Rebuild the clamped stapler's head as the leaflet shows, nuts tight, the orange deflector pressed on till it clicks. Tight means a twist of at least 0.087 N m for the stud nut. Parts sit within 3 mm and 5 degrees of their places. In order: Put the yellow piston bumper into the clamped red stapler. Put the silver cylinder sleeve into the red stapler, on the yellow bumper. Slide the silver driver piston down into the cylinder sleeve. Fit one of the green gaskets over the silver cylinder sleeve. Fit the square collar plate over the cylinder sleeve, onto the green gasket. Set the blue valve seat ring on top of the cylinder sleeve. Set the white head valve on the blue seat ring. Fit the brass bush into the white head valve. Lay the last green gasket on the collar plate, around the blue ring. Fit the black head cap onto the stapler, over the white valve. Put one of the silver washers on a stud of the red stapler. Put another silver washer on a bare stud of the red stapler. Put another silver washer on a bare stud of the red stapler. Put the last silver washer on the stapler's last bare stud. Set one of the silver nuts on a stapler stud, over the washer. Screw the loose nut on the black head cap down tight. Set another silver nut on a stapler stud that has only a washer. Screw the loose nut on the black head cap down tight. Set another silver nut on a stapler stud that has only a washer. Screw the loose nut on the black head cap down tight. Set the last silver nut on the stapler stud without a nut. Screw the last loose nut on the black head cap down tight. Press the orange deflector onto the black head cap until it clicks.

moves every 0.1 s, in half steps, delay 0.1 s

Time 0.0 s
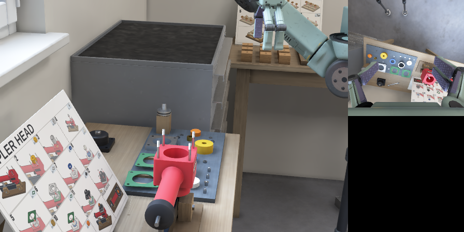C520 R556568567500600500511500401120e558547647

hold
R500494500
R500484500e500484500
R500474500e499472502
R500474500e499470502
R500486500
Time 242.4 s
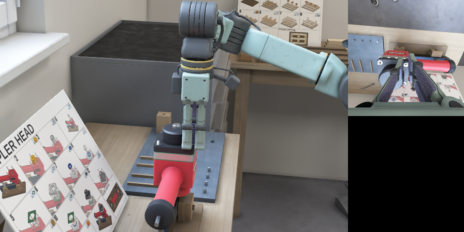C520 R513606509500600500488500401011e537567594

R499500497500540500500
R499500497500540500500
R499500497500536500500
R499500497498536499500
R499500497498538499500
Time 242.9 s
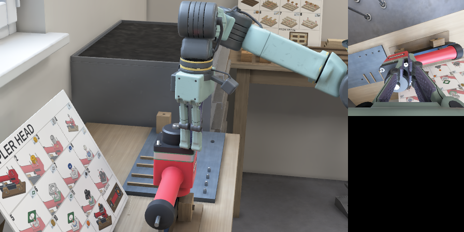C520 R513606509500600500456500410009e538564593

R499500497500538500500
R498500499500528500500
R498500499500518500500
R500500500500514500500
R498500499500514500500
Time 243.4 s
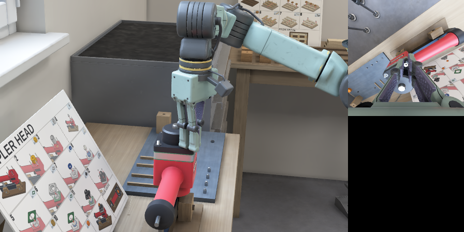C520 R513606509500600500433500425009e538562593

R498500499500514500500
R498500499500514500500
R500500500500512500500
R500500500499512502500
R500500500500500500500
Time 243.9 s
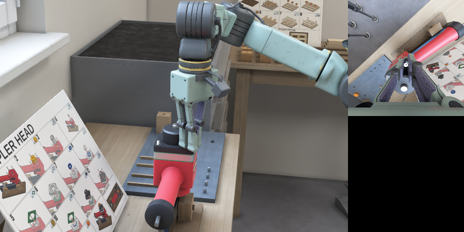C520 R513606508501600500425500434009e539561593

hold
hold
hold
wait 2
R500500500500508500500
R500500500500516500500
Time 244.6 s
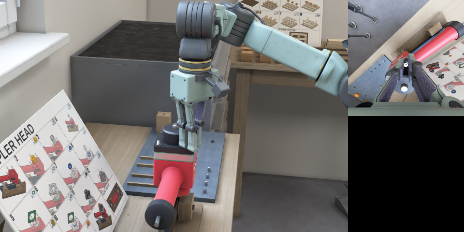C520 R513606508501600500425500434009e539561593

R498500499500522500500
R498500499500522500500
R498500499500520500500
R498500499502514501500
R500500500501508503500
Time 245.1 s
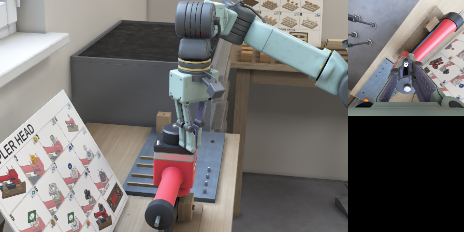C520 R513606508501600500415501447009e539560593

hold
hold
hold
R500500500500506500500
R498500499500510500500
R498500499500512500500
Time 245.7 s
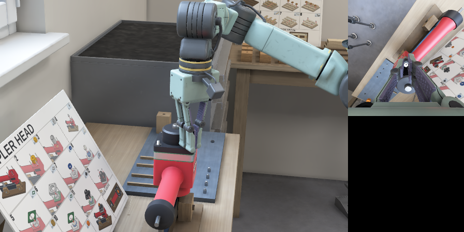C520 R513606508500600500413500450009e540560593

R498500499500512500500
R498500499500510500500
R500500500500508500500
hold
hold
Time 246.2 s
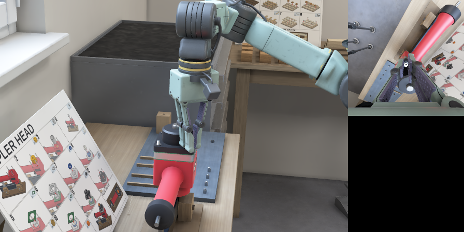C520 R512606508500600500409500458009e540559593

hold
R500500500500500500510
R500500500500500500505
hold
hold
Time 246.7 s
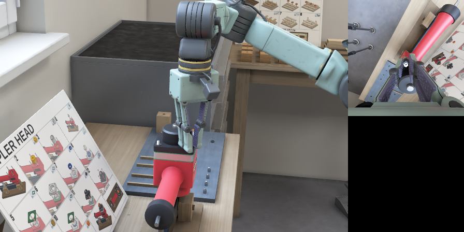C520 R512606508500600500409500459014e540559593

R502498501500476500500
R503498502500434500500
R505500503500402500500
R504502505500390500500
R503502506500392500500
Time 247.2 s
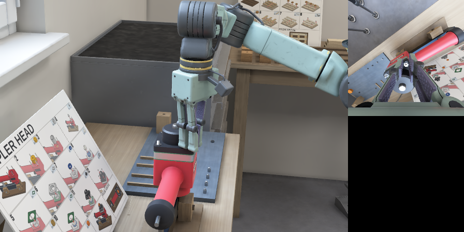C520 R513606509500600500440500420014e538562593

R501500505500398500500
R500500504500428500500
R499500502500466500500
R500500500500490500500
hold
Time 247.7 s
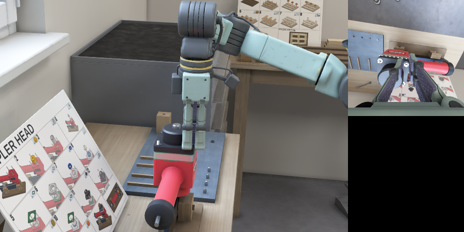C520 R513606510500600500499500400014e537568594

hold
R500500500502502501486
R501500498502504501500
R501500498500508500500
R500500500500514500500
R500500500500516500500
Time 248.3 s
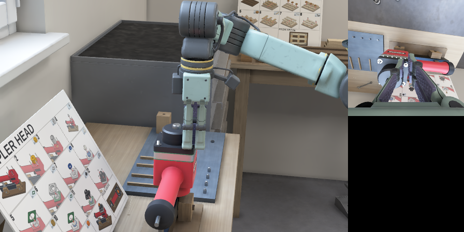C520 R513606509500600500496500400010e537568594

R500500500500518500500
hold
R500500500
hold
hold
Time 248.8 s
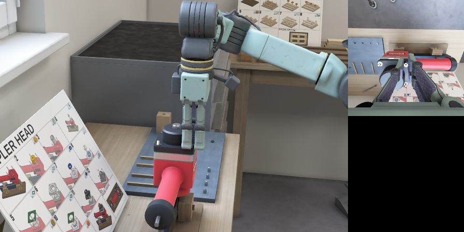C520 R513606509500600500486500401009e537567594

R500500500500508500500
R500500500500512500500
R500500500500514500500
R500500500500514500500
R500500500500514500500
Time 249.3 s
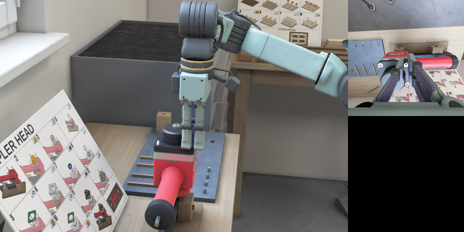C520 R513606509500600500479500402009e537567594

R500500500500510500500
hold
hold
hold
R500500500500500500500
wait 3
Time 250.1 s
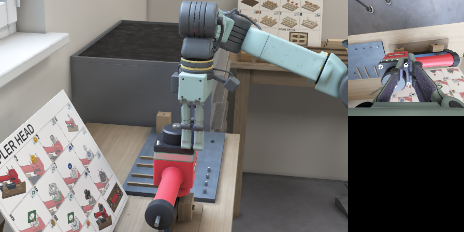C520 R513606509500600500474500403009e537566594

R500500500500500500510
R500500500500500500506
hold
hold
hold
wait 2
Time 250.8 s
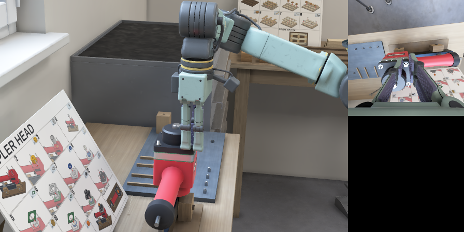C520 R513606509500600500474500403016e537566594

hold
R500488500500502500500
R500474500
R501454503500502500500
R498444508
R492448530
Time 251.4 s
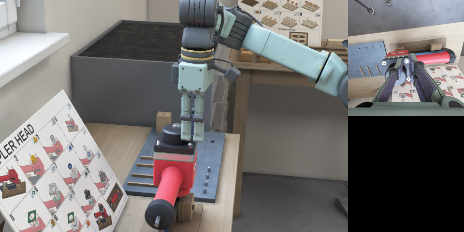C520 R513599510500600500473500404016e538564593

R486466556500502500504
R479492587501504498500
R476516606501506498500
R472534613500508500500e539506592
R473544611500508500500e547502590
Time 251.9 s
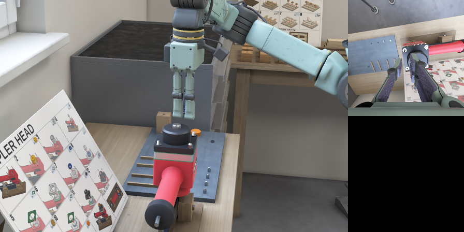C520 R509596529500600500470500405020e542563605

R474548610502510501500e543514581
R473556611500512500500
R474560610500512500500
R477560604501512498500e541530561
R475562603503514499500e550508557
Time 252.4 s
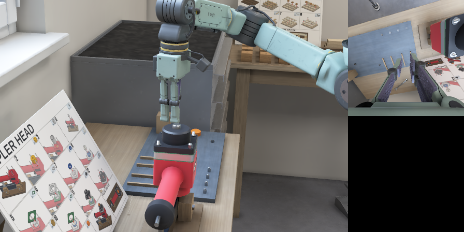C520 R502609558500600499461499408020e554569627

R475566603502512501500e547510550
R475568603502512501500e542524547
R476570597500510500500e536536542
R475574594500508500500
R476576593500508500500
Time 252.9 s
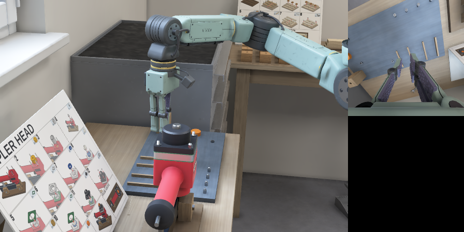C520 R496627584500600500451500413020e565575639

R482574580
R486566561
R491550539502502501500
R495534520
R499516506
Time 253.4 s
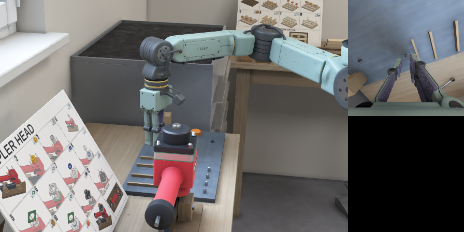C520 R492644600501600500448500414020e570584645

hold
hold
hold
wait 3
R500506500
R500512500500502500500
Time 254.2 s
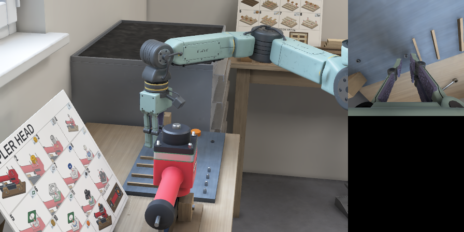C520 R492645601500600500448500415020e571585645

R500520500500506500500
R500524500
R500522500
R500516500
R500508500
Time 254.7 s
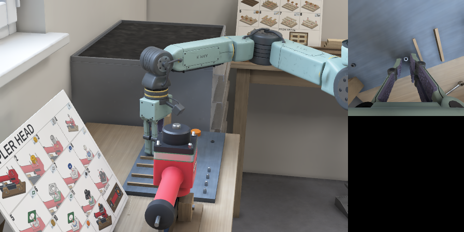C520 R492650601500600500446500416020e571587645

hold
R500500500499502502500
R500500500499502502481
R500500500500500500500
hold
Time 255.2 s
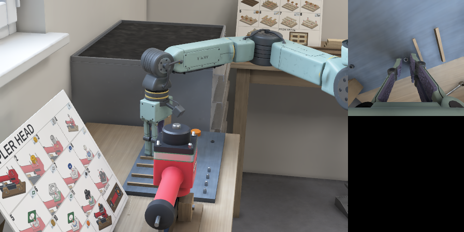C520 R492651601500600500445500416018e571588646

hold
hold
hold
hold
hold
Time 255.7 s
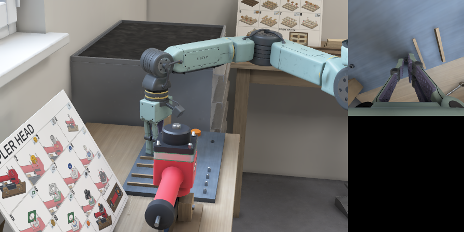C520 R492651601500600500445500416010e571588646

hold
hold
R500488500
R499474497
R502450485500502500500
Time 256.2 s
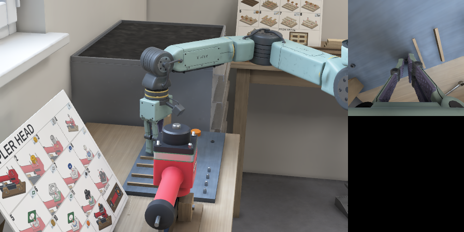C520 R492649601500600500445500416009e571588646

R503428467500506500500
R505414440500514500500
R506414422500520500500
R507418412501526498500
R508424410501530498500
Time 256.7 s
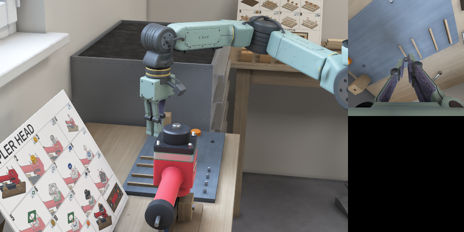C520 R493630587499600500436500423009e567578642

R507430407498534499500
R507434405498536499500
R508436403500536500500
R509438401500536500500
R509440397500534500500
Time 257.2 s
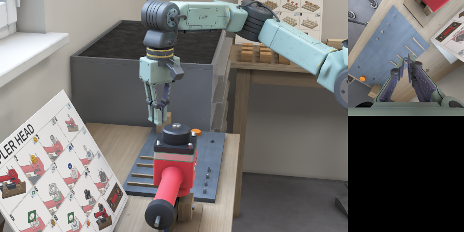C520 R495612563500600501416501446009e557565629

R507444396498532499500
R508450394499526502500
R508458398499520502500
R508476414499512502500
R504496438
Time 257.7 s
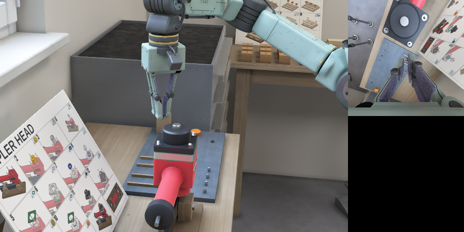C520 R497599536500600501406500467009e549555610

R503514467
R501520487498500499500
R501516498
hold
hold
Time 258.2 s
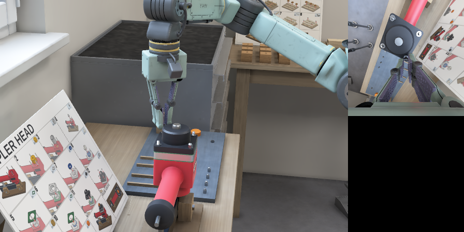C520 R498602530500600500405500468009e546556605

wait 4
R499500502
hold
R497504501
R497506501
R500508500
R500508500
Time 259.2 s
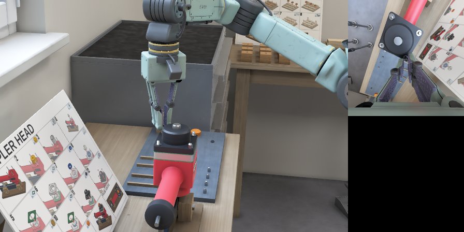C520 R497603530500600500405500468009e546556605

R500508500
R500508500
R500508500
hold
hold
R500504500500522500500
